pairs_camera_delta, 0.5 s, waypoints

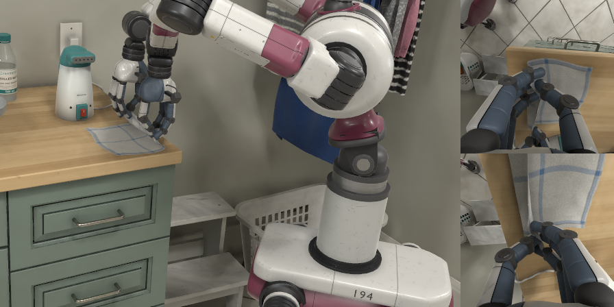R -287 -118 1849, -19 93 32, -82 4 -58, 0, tips 0 -5 145, 23 -2 145, 0 11 150, -23 -2 145. L -195 -59 1733, -12 92 37, -83 11 -54, 0, tips 0 4 146, 23 3 145, 0 -12 148, -23 -1 145. Camera 1482, 10 -92 -39

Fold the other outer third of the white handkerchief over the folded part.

R: position x=-22 y=+23 z=-5 rotation rx=+3.3 ry=+2.2 rz=-4.4 thumb thumb_x=+0 thumb_y=+10 thumb_z=-5 index index_x=+0 index_y=+0 index_z=+0 middle middle_x=+0 middle_y=-14 middle_z=-5 ring ring_x=+0 ring_y=+0 ring_z=+0 | L: position x=-20 y=+22 z=-3 rotation rx=+2.7 ry=+2.0 rz=-4.1 thumb thumb_x=+0 thumb_y=-11 thumb_z=-5 index index_x=+0 index_y=+0 index_z=+0 middle middle_x=+0 middle_y=+11 middle_z=-4 ring ring_x=+0 ring_y=+1 ring_z=-1
